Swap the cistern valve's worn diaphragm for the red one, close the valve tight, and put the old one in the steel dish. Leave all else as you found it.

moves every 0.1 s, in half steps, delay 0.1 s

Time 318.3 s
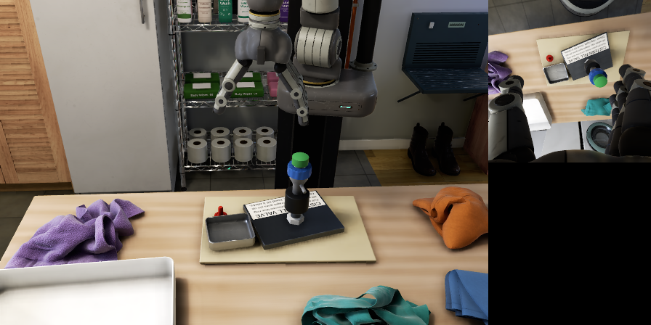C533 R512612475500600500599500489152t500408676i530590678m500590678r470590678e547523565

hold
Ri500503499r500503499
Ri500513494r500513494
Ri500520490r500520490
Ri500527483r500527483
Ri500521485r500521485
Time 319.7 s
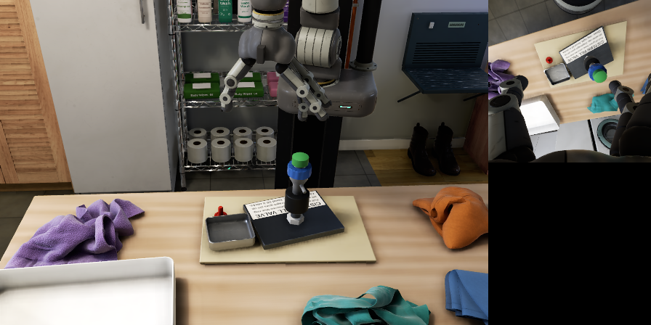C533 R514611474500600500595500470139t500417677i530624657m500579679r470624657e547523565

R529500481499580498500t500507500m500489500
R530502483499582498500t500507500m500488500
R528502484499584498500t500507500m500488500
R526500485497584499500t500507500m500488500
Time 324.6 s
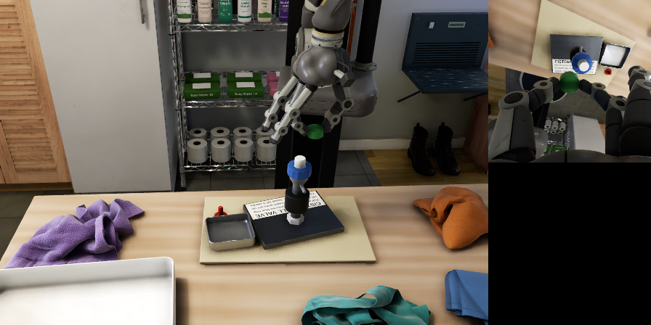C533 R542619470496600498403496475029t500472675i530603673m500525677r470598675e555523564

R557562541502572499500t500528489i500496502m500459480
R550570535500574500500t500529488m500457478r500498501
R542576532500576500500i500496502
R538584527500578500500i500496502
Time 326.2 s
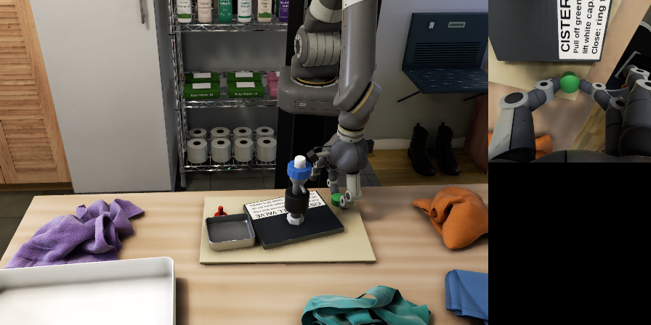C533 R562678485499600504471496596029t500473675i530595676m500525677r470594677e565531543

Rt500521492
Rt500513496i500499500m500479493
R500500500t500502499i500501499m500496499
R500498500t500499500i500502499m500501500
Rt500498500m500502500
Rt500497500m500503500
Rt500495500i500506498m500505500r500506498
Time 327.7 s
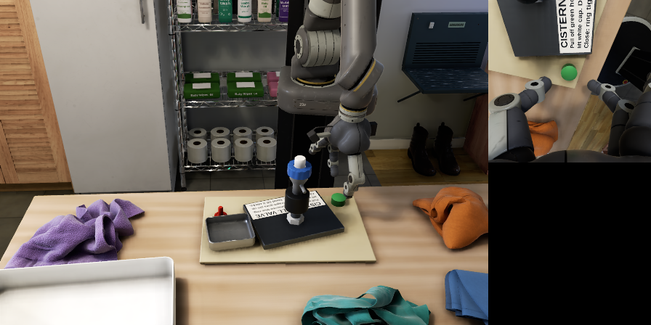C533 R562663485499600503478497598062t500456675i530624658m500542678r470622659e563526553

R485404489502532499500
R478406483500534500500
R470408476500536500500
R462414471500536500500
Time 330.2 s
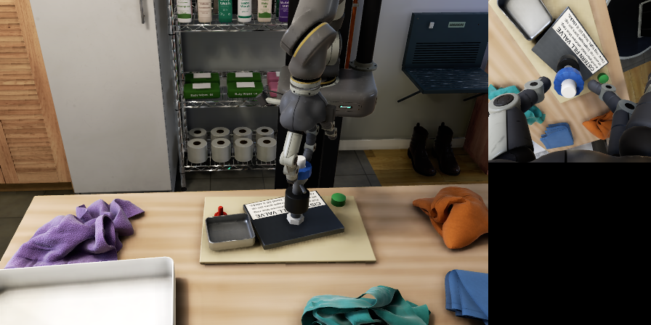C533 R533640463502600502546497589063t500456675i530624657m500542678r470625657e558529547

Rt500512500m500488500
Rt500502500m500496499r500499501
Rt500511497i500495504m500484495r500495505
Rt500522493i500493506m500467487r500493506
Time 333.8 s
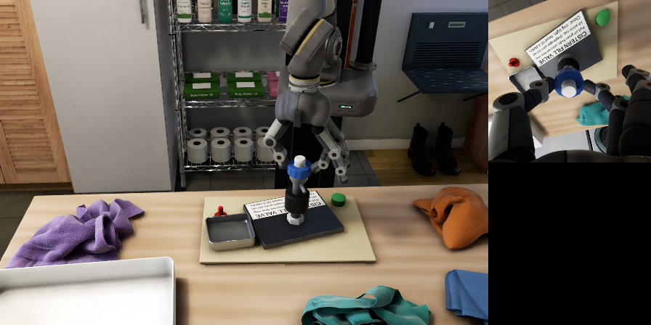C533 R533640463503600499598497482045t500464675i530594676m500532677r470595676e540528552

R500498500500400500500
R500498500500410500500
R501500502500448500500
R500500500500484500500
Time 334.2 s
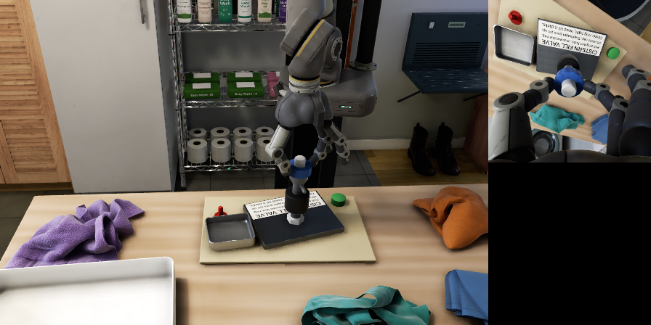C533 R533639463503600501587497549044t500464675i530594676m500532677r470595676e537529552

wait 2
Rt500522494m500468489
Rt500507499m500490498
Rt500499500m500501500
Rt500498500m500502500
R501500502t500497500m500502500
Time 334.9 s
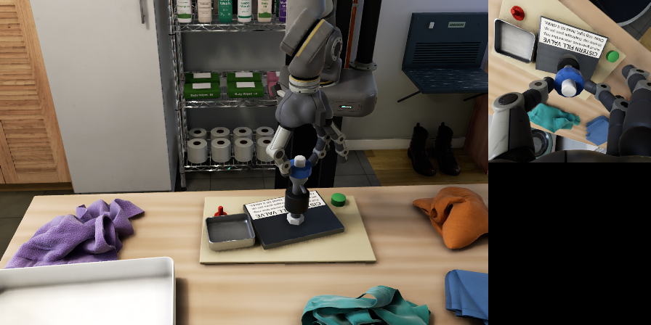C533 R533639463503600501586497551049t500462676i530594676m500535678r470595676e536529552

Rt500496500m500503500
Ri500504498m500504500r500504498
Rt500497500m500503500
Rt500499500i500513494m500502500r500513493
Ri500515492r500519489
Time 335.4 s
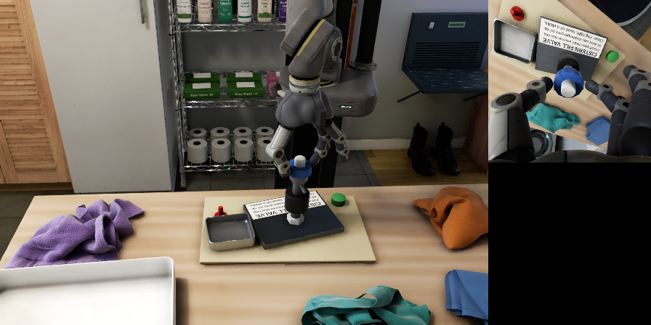C533 R533639463503600501586497551056t500459676i530596675m500538678r470597674e537529552

R500500500500510500500i500519488m500501500
R499500498500546500500i500517488m500501500r500512492
R499498498500584500500i500511492r500509493
R500498500500600500500i500507494r500508494
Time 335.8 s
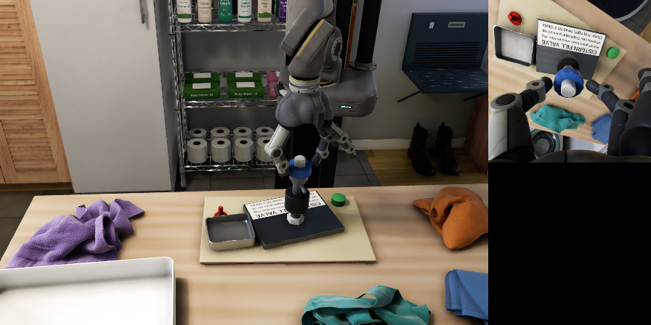C533 R533639463503600501593497537057t500458675i530617663m500539678r470616664e537528552

R501500502500602500500
R500500500500600500500i500503498r500503498
R499500498500596500500
R500500500502596499500
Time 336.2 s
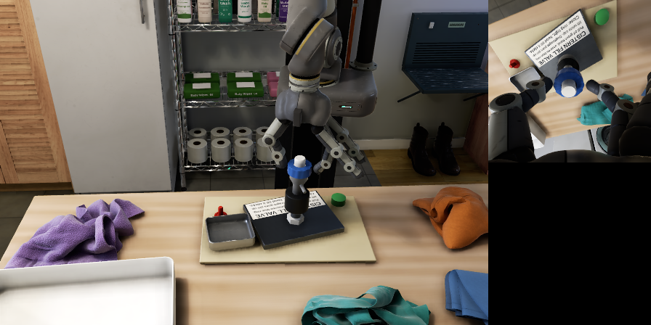C533 R533639463503600498592497462058t500458675i530624657m500539678r470625657e541527553

R500500500502596499500r500501499
R500500500500596500500
R500500500500596500500r500502498
R500500500500596500500
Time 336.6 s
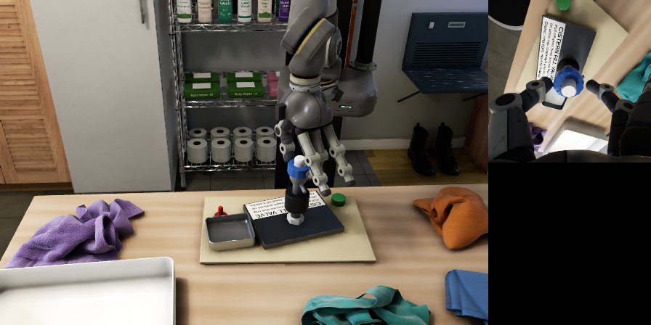C533 R533639463501600498543497410058t500458675i530625657m500539678r470623658e544527553

R500500500500596500500
R498500501500598500500
R498498501500596500500
R500498500500596500500
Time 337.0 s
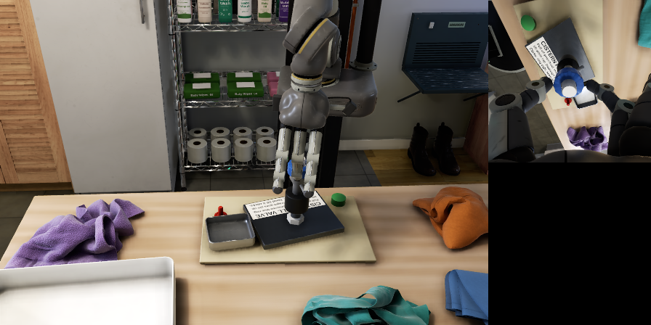C533 R533639463500600497470497405058t500458675i530625657m500539678r470623659e547527552

R500500500500596500500e506502498
R500500500500596500500
R500500500500598500500
R501500502500600500500
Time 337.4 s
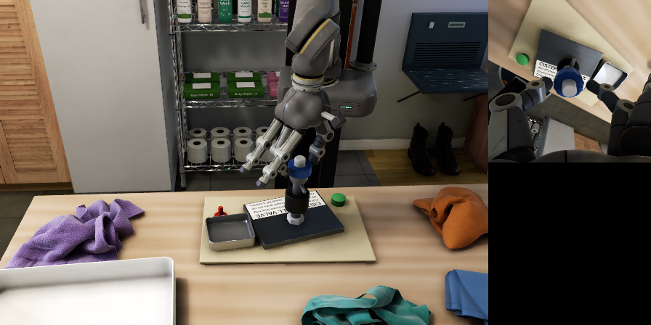C533 R532639463498600498414498450058t500458675i530625657m500539678r470623659e549527552

R501500502500602500500
R500500500500600500500
R500500500500600500500
R500500500500600500500
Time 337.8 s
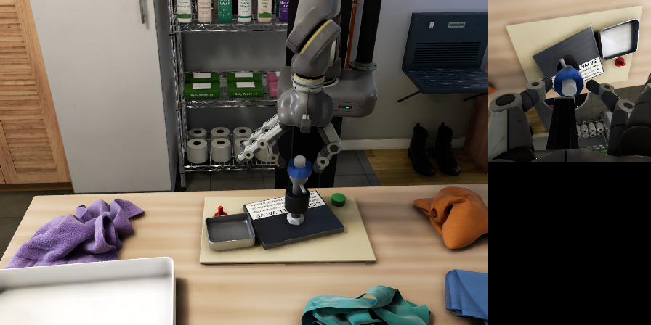C533 R533639463498600500403498525058t500458675i530625657m500539678r470623659e552527550

R500500500502602499500
R501500502502602499500
R503500501501602502500
R501500502501602502500
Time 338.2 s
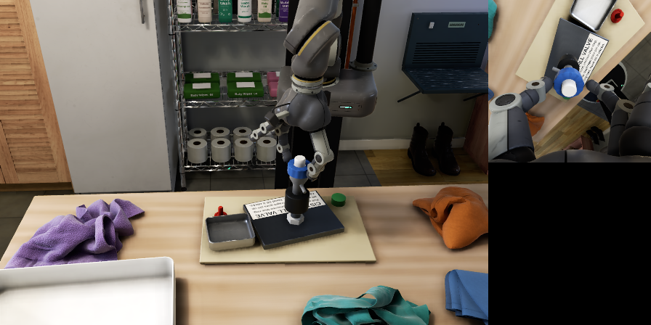C533 R533639463499600502449497586058t500458675i530625657m500539678r470623659e554528549

R500500500500604500500
R500500500500606500500
R500500500500590500500
R502500499500548500500
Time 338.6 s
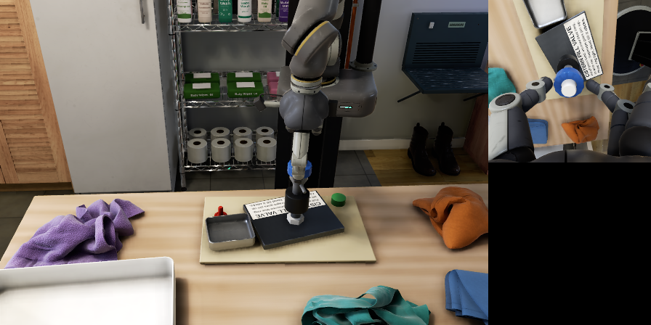C533 R533639463501600503526497597058t500458675i530625657m500539678r470623659e557528548

hold
hold
Rt500502500m500498500r500502498
Rt500510500m500490500
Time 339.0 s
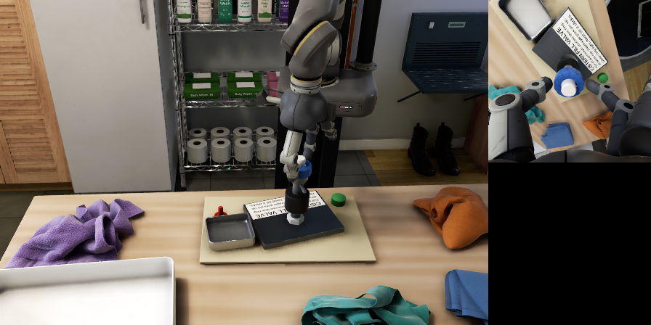C533 R533639463501600503546497589058t500458675i530625657m500539678r470623659e558529547

Rt500505499i500499501m500492499r500501499
Rt500501500i500500499m500500501r500503497
Rt500506499i500499501m500491498r500502498
Rt500519496i500496503m500473492r500499501
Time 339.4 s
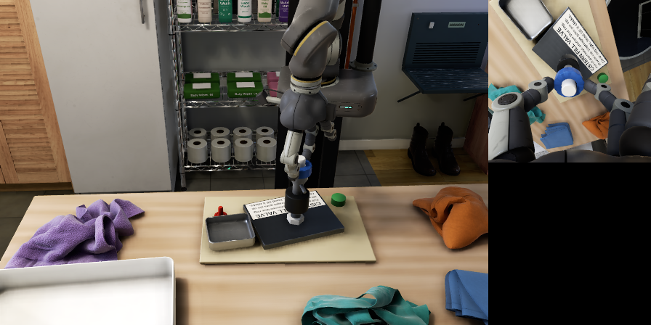C533 R533639463501600502545497589049t500462675i530624657m500534678r470622660e558529547

Rt500529491i500495504m500458483r500495504
Rt500530489i500492506m500457481r500493506
R500500500500498500500t500532489i500492506m500456480r500492506
R500500500500464500500t500531489i500492506r500492506
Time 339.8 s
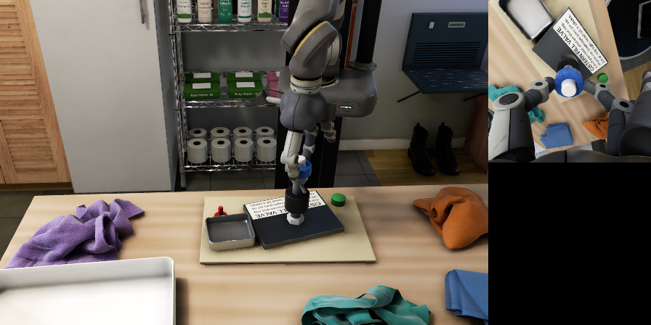C533 R533639463501600502545497589044t500464675i530619662m500532677r470618663e558529547

R498500501500420500500i500492505r500493505
R498500501500398500500i500492505
R498500501500394500500i500492505r500498501
R498500501500396500500i500492505
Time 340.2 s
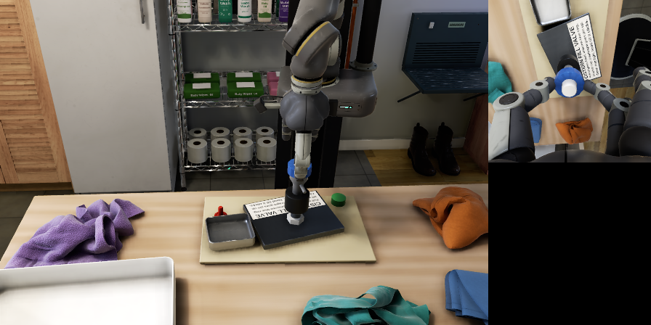C533 R533639463500600503497497600044t500465675i530607670m500532677r470609670e557528548

R498500501500398500500i500493504r500498501
R498500501500398500500r500496502
R498500501500398500500e480496509
R498500501500398500500i500498501r500495503
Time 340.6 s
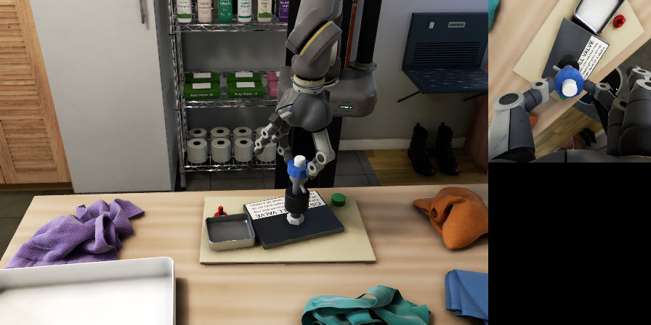C533 R533639463498600502427497568044t500465675i530599675m500532677r470606671e554528549

R497500499499400498500r500495502
R499500498500400500500
R499500498500398500500
R499500498500400500500i500499500r500495502
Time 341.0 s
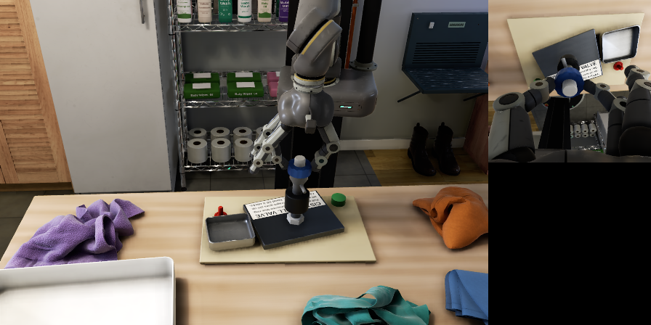C533 R533639463497600500400497497044t500465675i530598675m500532677r470599674e551527551

R499500498500402500500
R499500498500402500500
R499500498499402498500i500498501
R499500498499404498500
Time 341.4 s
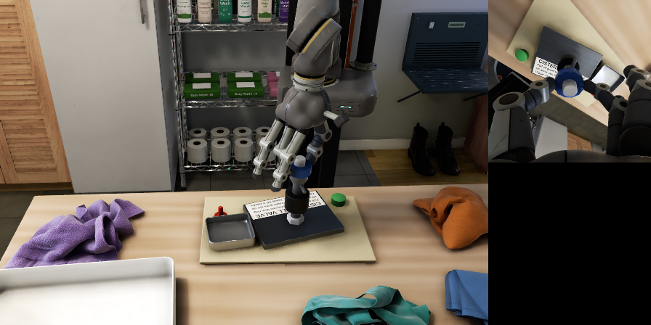C533 R533639463498600498430497429044t500465675i530597676m500532677r470595676e548527552

R499500498500404500500
R499500498500404500500
R499500498500404500500
R502500499500404500500
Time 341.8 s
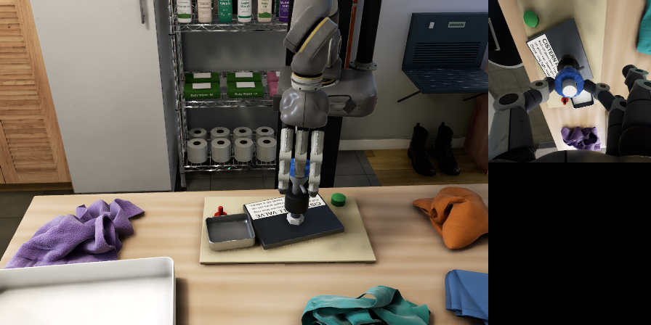C533 R533639463500600497496497400044t500465675i530595677m500532677r470595676e546527553

R502500499500402500500
R502500499500402500500
R500500500500404500500
R500500500500404500500
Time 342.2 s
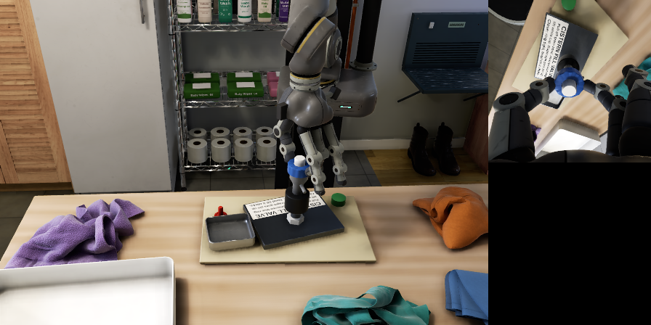C533 R533639463502600498565497424044t500465675i530595677m500532677r470595676e543527553

R500500500500404500500
R500500500500400500500
R500500500500398500500
R500500500500398500500
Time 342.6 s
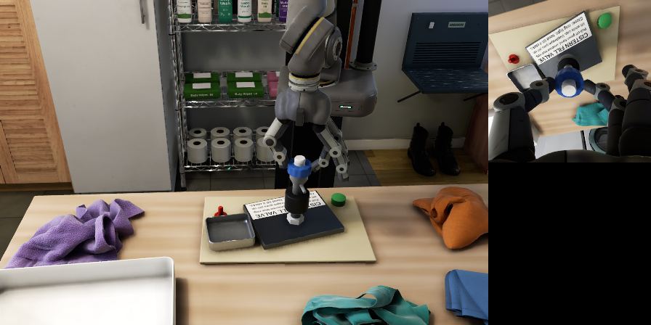C533 R533639463503600499599497489044t500465675i530595677m500532677r470595676e540528553

R500500500500406500500
R500500500500442500500
hold
hold
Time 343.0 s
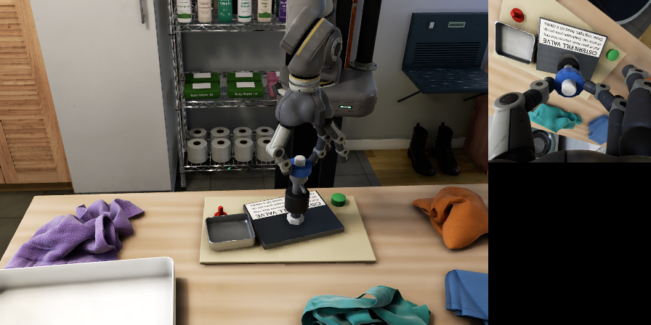C533 R533639463503600501586497551044t500465675i530595677m500532677r470595676e537529552

hold
Rt500516496m500476493
Rt500499500m500499500
Rt500499500m500501500
Rt500498500m500502500
Rt500497500m500503500
Rt500495500i500509496m500505500r500509496
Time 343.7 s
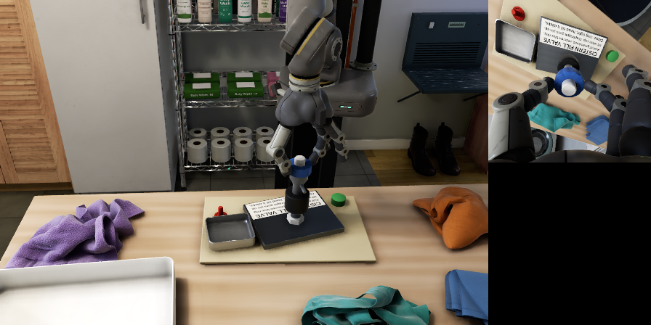C533 R533639463503600501586497551049t500462675i530595677m500535678r470595676e537529552

Rt500495500i500517491m500505500r500517491
Rt500497500i500521487r500517490
Ri500517488r500516489
Ri500513490r500514489
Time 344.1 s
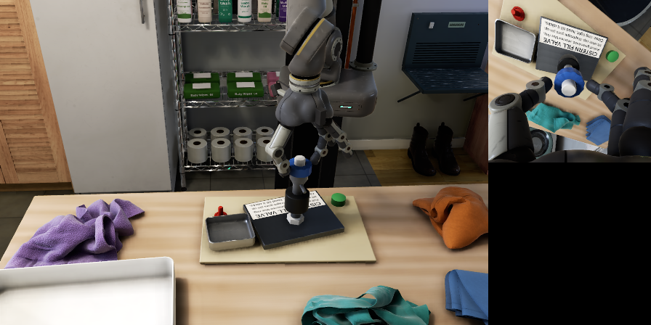C533 R533639463503600501586497551058t500458675i530613667m500540678r470611667e537529552

R500500500500522500500i500508493r500511492
R500500500500564500500i500505496r500507495
R500498500500592500500
R502498499500600500500i500502498
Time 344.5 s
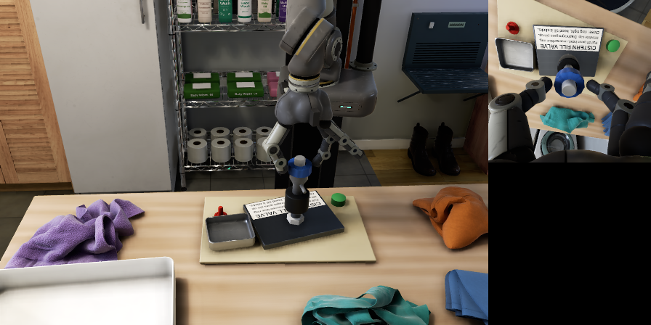C533 R533639463503600500598497521059t500458675i530623658m500540678r470625657e538528552

R500500500500600500500r500500499
R500500500500600500500
R500500500500598500500r500503497
R500500500500596500500r500503497
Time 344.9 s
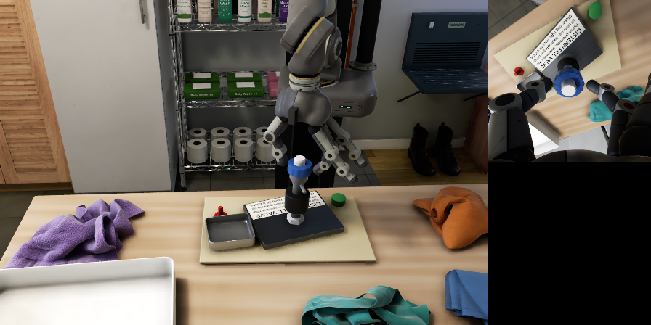C533 R533639463502600498585497447059t500458675i530625657m500540678r470620661e541527553

R500500500500596500500r500503497
R500500500500596500500r500503497
R500500500500596500500r500503497
R498500501500596500500r500503497
